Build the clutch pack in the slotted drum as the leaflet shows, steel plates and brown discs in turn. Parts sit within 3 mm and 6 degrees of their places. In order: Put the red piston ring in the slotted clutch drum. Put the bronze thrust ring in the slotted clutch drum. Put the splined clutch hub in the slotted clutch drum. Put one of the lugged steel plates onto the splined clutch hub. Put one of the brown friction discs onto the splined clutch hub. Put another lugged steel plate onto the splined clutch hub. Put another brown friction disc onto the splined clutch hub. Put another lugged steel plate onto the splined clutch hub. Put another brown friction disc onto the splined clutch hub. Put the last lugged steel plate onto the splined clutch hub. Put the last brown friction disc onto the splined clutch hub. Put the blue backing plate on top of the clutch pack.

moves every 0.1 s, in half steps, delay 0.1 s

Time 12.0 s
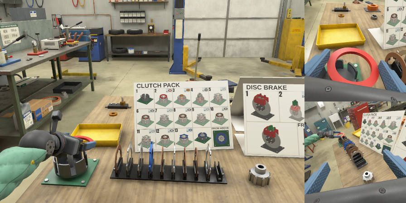C520 R633560415410522536540514591110e767617332 L433609443524538589595510470100e403588268

L449538505510488479500
L474530502507490487500
L488520499504494491500
L499510498
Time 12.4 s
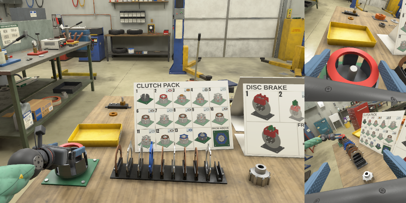C520 R633560415410522536540514591110e767617332 L425616444522530593597500477100e402589267

L501500497502500499500
hold
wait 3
L504494500
L507494501
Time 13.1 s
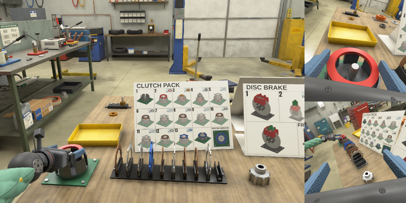C520 R633560415410522536540514591110e767617332 L425617444522529593597500477100e402589267

L509494500
hold
hold
L501494497
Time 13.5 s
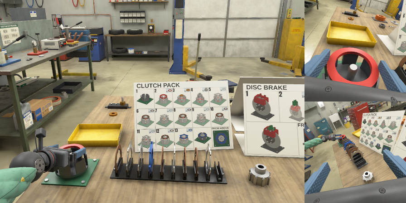C520 R633560415410522536540514591110e767617332 L426617444522529593597500477100e402589267

L501496497
L502502495
L501508493
L501510493
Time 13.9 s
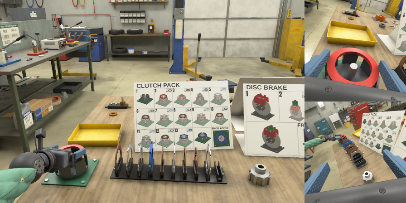C520 R633560415410522536540514591110e767617332 L425618444522529593597500477100e402589267

L503508496500500500511
hold
hold
hold
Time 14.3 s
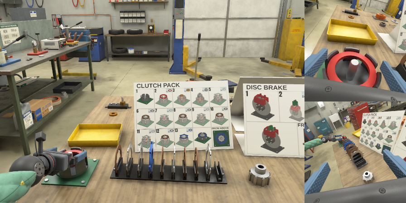C520 R633560415410522536540514591110e767617332 L426619444522529593597500477110e402589267

L501494497
L501482493
L501466488499500498500
L500452482491496500500
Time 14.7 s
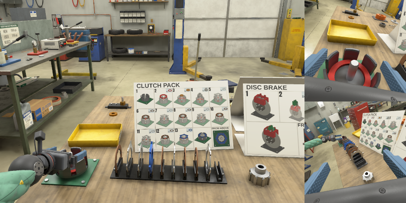C520 R633560415410522536540514591110e767617332 L425617443522529593597499477110e402589265

L499448480482490500462
L500454482474486502500
L502470486470484502500
L502482490467482501500
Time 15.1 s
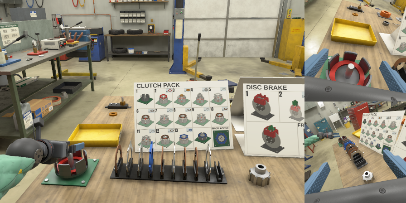C520 R633560415410522536540514591110e767617332 L425609439514545588599497486085e402587265

L501488493467482501500
L503490492467482501500
Re495504507 L504490491467482501500e507498550
L504492491467484501500
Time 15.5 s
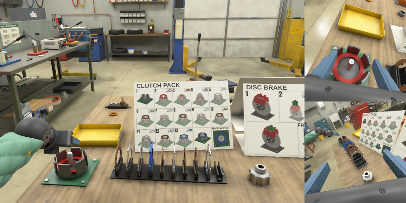C520 R633560415410522536540514591110e767617332 L425608438503564577600495500072e403587271

L505490493467484501500
L506492490467482501500
L506494490470484502500
L504492491472486503500
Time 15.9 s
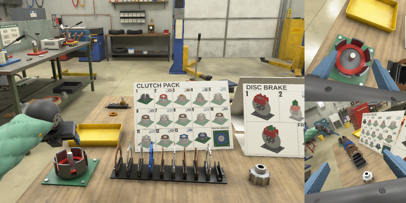C520 R633560415410522536540514591110e767617332 L426607436495580560599497512072e405586281

L505492493479488502500
L504494496485492501500
L503496496491494500500
L501496497496498500500
